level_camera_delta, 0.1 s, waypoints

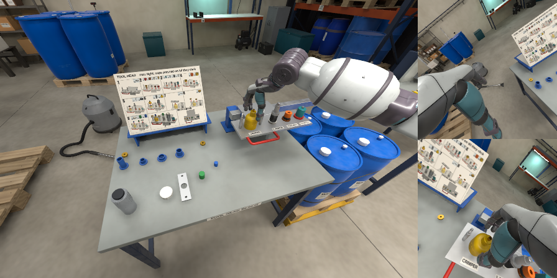R 202 403 597, 1 100 -6, -28 6 96, 73, tips 22 11 153, 33 104 155, 9 105 155. L -648 213 267, 0 100 1, 25 1 -97, 119, tips 21 14 152, 30 -130 154, 6 -130 154. Base. Head -14 44. Camera 647, 0 69 72, 100 0 0

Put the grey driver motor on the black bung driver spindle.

R499466499501500501517t500491500i500509500m500508500 L500500500499501500500t500500500 B499500500 E498500
